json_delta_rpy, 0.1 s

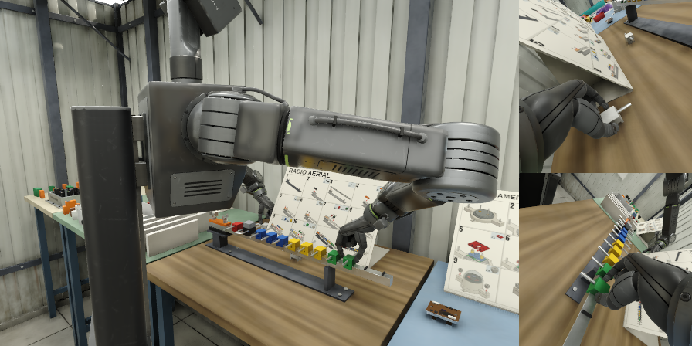R 431 -88 112, 1 3 -100, -40 91 2, 12, tips 11 24 104, 12 60 104, 6 38 53, -9 36 47, -19 35 43. L 457 447 30, -18 -11 -98, -52 85 0, 18, tips 13 -18 104, 13 -60 105, 5 -37 62, -8 -34 56, -18 -33 49. Base. Camera -86 -640 454, 42 89 -17, 90 -43 -1

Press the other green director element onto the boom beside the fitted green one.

{"right": {"position": {"x": 0.0, "y": 0.5, "z": 7.4}}, "left": {"grip": 0.15, "thumb": {"thumb_x": 0.0, "thumb_y": -1.0, "thumb_z": 0.0}, "index": {"index_x": 0.0, "index_y": 1.4, "index_z": 0.0}}}
